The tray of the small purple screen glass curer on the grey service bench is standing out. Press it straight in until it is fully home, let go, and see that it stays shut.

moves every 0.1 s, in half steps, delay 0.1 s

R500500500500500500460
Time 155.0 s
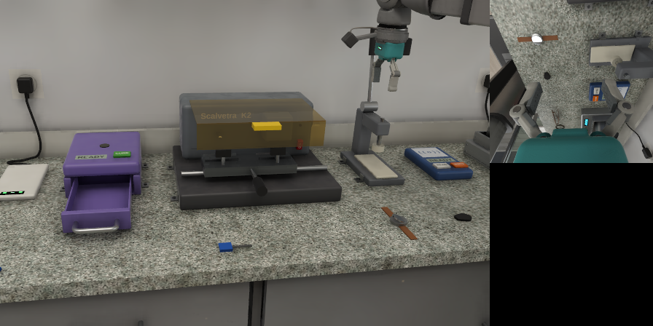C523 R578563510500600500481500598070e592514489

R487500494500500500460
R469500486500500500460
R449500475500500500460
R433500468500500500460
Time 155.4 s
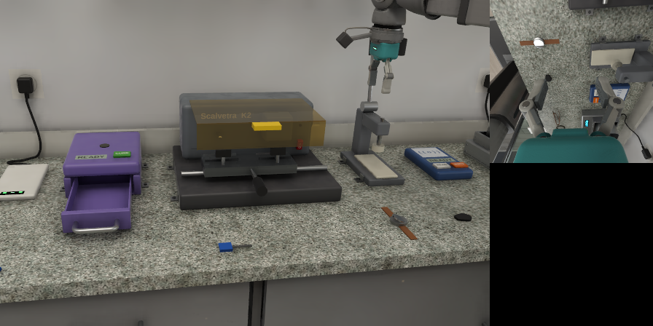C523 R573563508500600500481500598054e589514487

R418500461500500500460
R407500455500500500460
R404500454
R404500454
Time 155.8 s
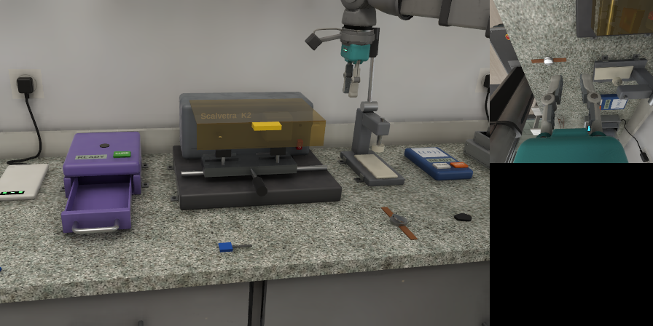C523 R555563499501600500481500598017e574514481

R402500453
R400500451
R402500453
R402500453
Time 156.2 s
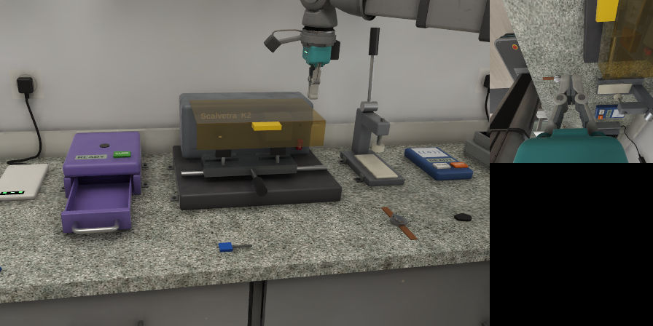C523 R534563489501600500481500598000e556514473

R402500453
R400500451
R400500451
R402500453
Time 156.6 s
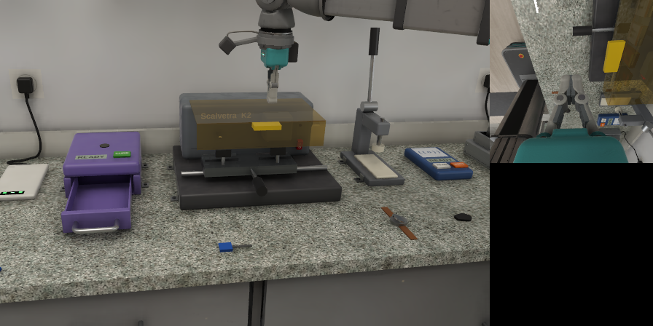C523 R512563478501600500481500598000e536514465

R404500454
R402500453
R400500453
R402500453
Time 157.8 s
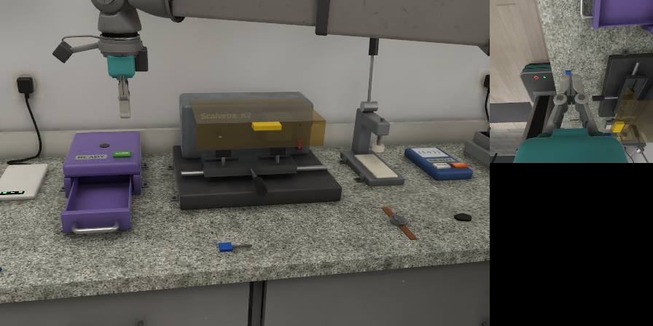C523 R448563448501600500481500598000e475514441

R435500468
R451500476
R469498486
hold
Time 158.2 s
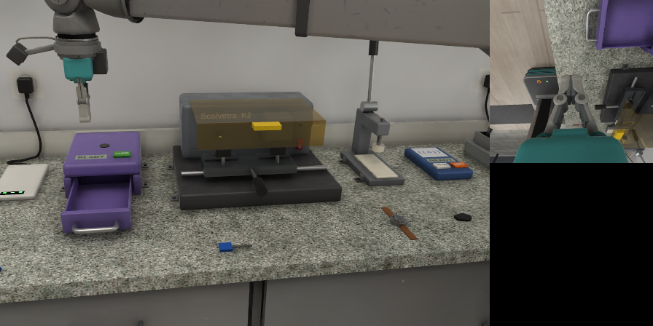C523 R435563441501600500481500598000e460514435

hold
hold
R500502500
R500510500e502510501
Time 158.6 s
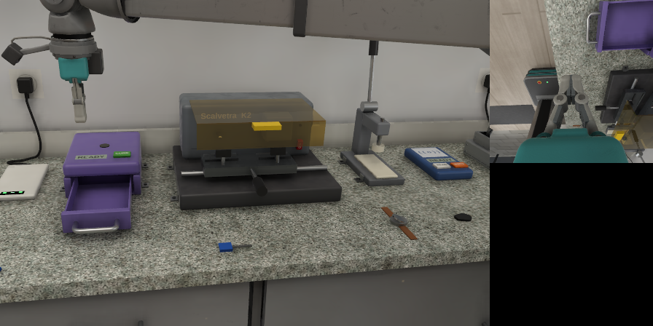C523 R434563441500600500481500598000e459514434

R500520500e502520501
R500528500e502530501
R500538500e502536501
R500546500e502542501
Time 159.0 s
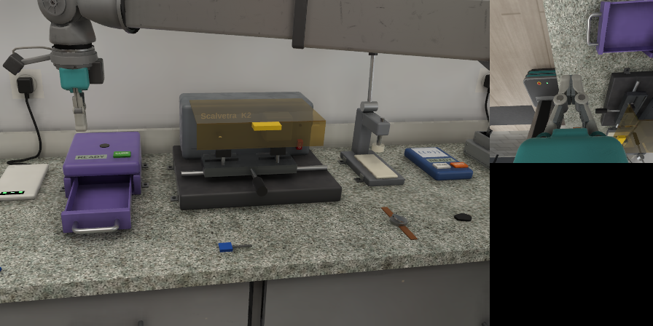C523 R434568441500600500481500598000e459518434

R500554500e502546501
R500556500e502544501
R500556500e502544501
R500558500e502544501
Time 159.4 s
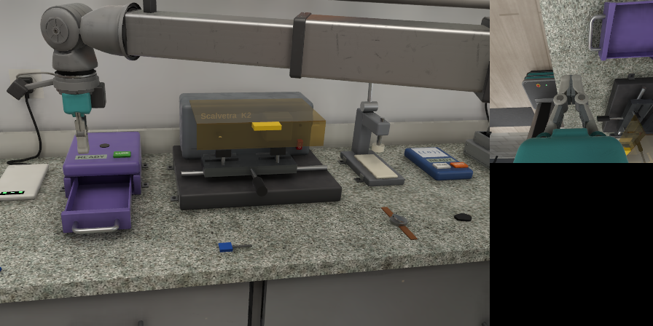C523 R434578441500600500481500598000e459528434

R500558500e502544501
R500556500e502544501
R503558499e502544501
R501558498e502544501
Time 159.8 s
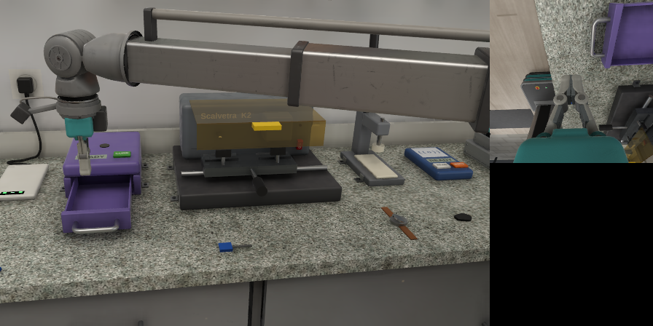C523 R434588441500600500481500598000e459538434

R500558500e500544500
R500558500e500544500
R500556500e502544501
R500558500e502544501
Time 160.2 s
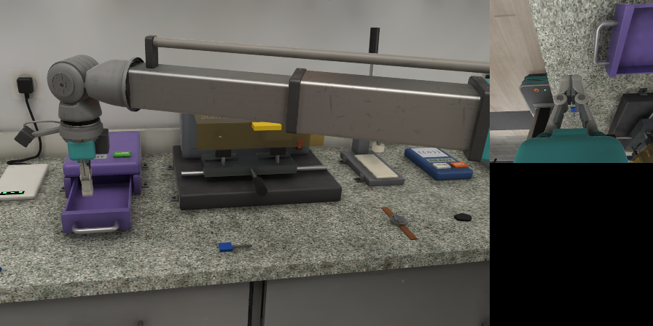C523 R434598441500600500481500598000e459548434

R500556500e502544501
R500556500e502544501
R500556500e502544501
R500556500e502544501
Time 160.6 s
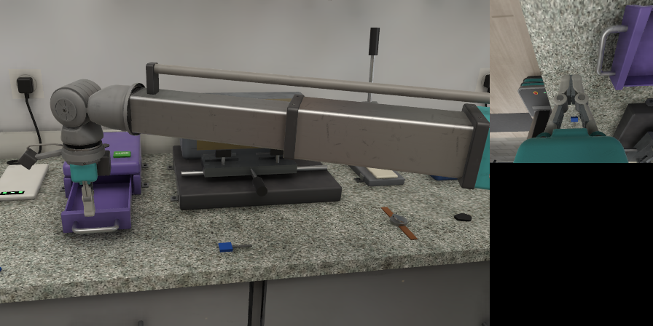C523 R434608441500600500481500598000e459558434

R502556501e502544501
R502556501e502544501
R500552500e502544501
R500542500e500544500
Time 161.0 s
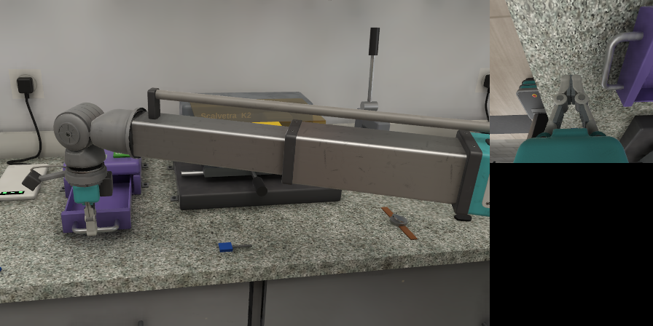C523 R434618441500600500481500598000e459568434

R500530500e500530500
R500514500e500516500
hold
hold
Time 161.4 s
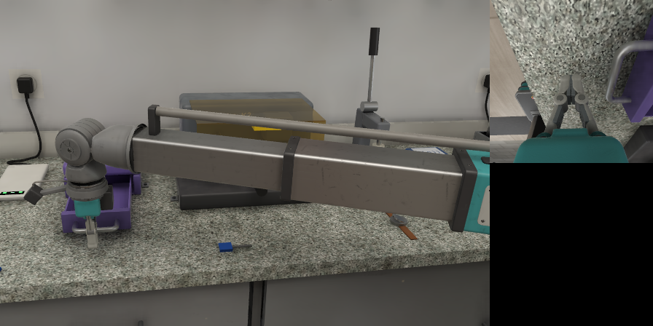C523 R434623441500600500481500598000e459574434

R499500510
R496500524
R494500532
R493498535
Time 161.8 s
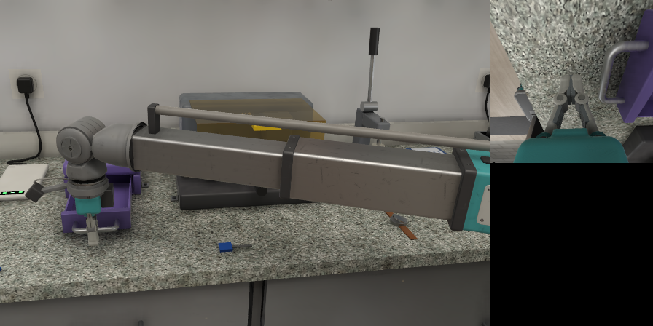C523 R433623444500600500481500598000e458574436

R495498536
R494500538
R492500544
R489500553
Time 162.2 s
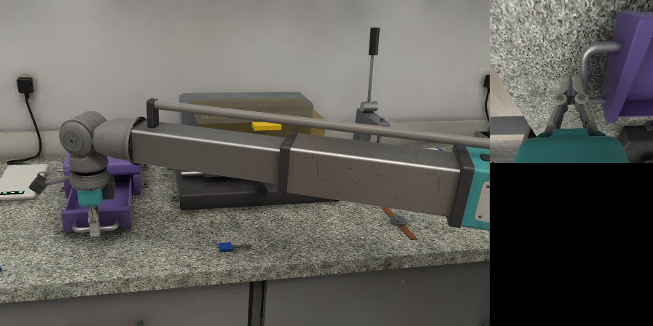C523 R432623452500600500481500598000e457574443

R488500563
R487500567
R485500571
R485500573
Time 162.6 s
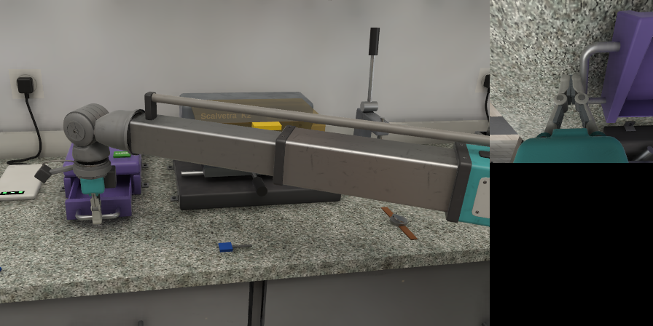C523 R430623464500600500481500598000e454574454

R485500571
R486500569
R486500563
R488500557
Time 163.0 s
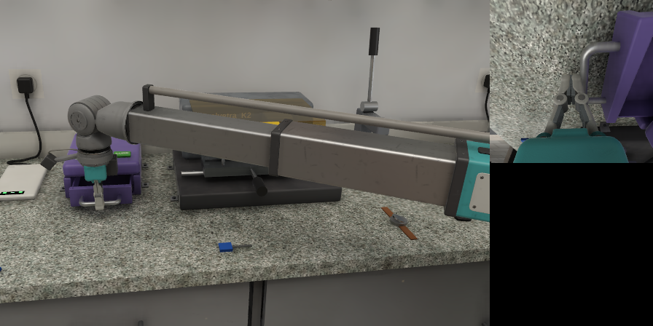C523 R427623478500600500481500598000e451574467

R489500547
R492500537
R493500527
R495500522
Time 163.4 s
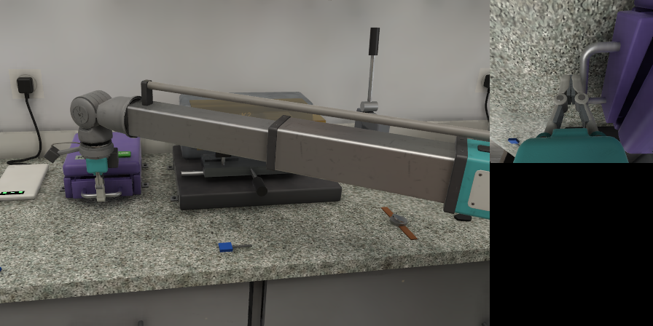C523 R425623487501600500481500598000e449574476

R496500518
R495500515
R496500513
R496500513
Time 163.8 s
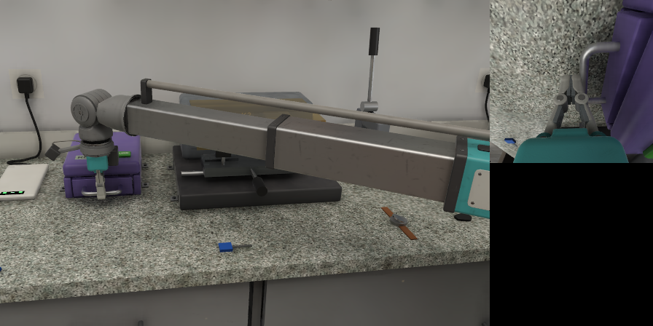C523 R425623489501600499481501598000e448574478

R496500513
hold
hold
R499500497
R502500480503500503540
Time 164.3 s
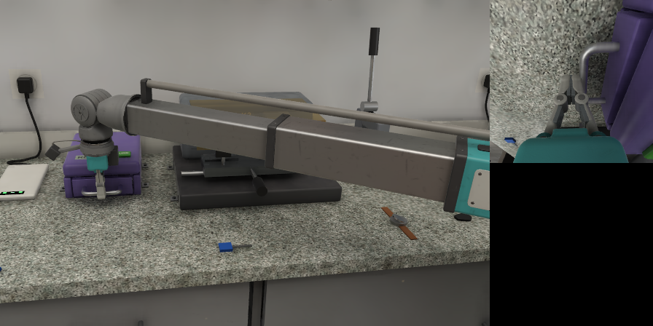C523 R425623489501600499481501598000e448574479

R508500456502500501540
R512498437500500500540
R516498425500500500540
R515498421500500500540
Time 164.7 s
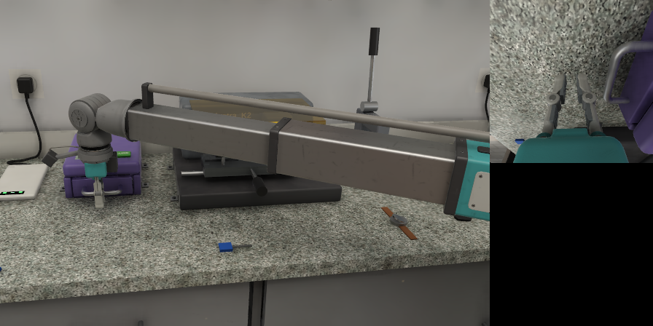C523 R427623479500600500481500598016e450574471

R516500425500500500540
R513500435500500500540
R510500451500500500532
R506500462
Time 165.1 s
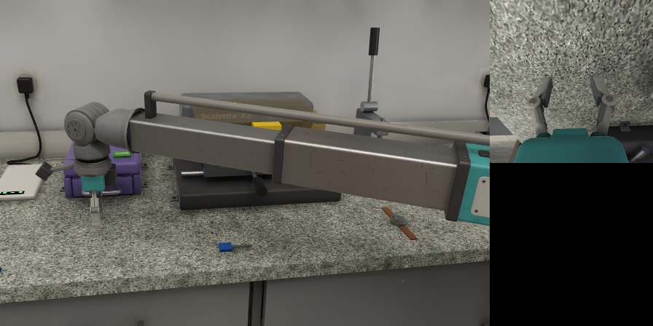C523 R430623464500600500481500598051e454574456

R504500480
hold
hold
hold
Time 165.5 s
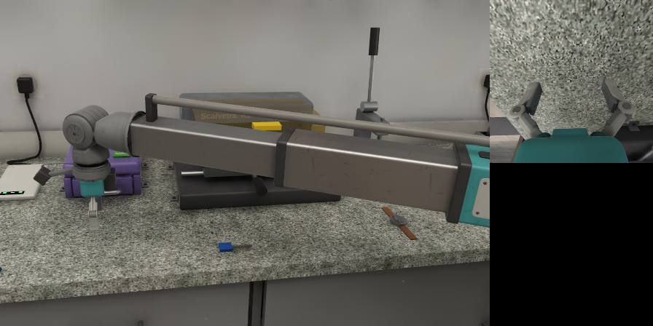C523 R430623460500600500481500598070e455574451

hold
hold
hold
hold
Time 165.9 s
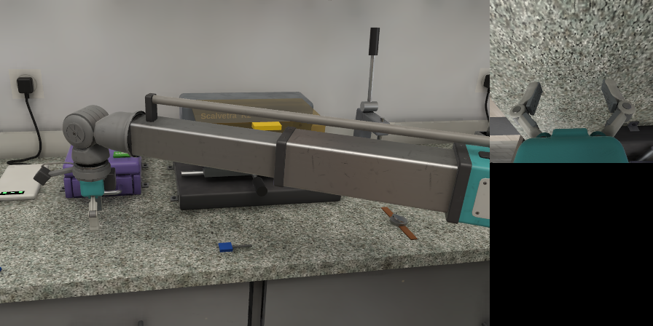C523 R430623460500600500481500598070e455574452

hold
hold
hold
hold
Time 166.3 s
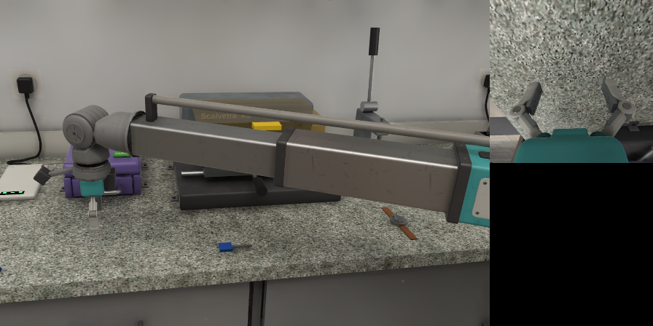C523 R430623460500600500481500598070e455574452

done
